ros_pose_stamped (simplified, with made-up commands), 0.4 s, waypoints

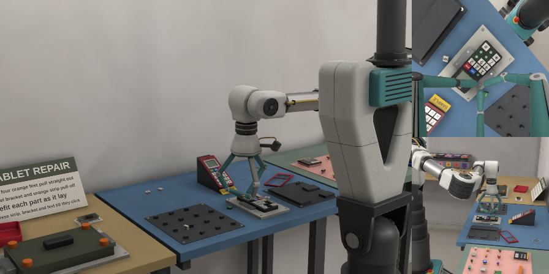R 466 -67 11, 0 0 -100, -17 98 0, 15, tips 0 -14 168, 12 7 168, -12 7 168. Base. Camera -651 942 608, 76 -59 -26, -62 -79 -1
pose: {position: {x: 0.4658, y: -0.0669, z: 0.0109}, orientation: {x: 0.088, y: -0.996, z: -0.001, w: 0.001}}
gripper: {position: 0.0150}
thumb: {thumb_x: 0.0000, thumb_y: -0.0144, thumb_z: 0.1676}
index: {index_x: 0.0120, index_y: 0.0068, index_z: 0.1677}
middle: {middle_x: -0.0118, middle_y: 0.0067, middle_z: 0.1676}
base: {forward: 0.0000, left: 0.0000, turn_left: 0.000}

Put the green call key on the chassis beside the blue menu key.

pose: {position: {x: 0.4875, y: -0.0295, z: -0.0038}, orientation: {x: 0.368, y: -0.930, z: 0.002, w: 0.000}}
gripper: {position: 0.0177}
thumb: {thumb_x: 0.0000, thumb_y: -0.0154, thumb_z: 0.1676}
index: {index_x: 0.0133, index_y: 0.0072, index_z: 0.1678}
middle: {middle_x: -0.0128, middle_y: 0.0074, middle_z: 0.1677}
base: {forward: 0.0000, left: 0.0001, turn_left: 0.000}
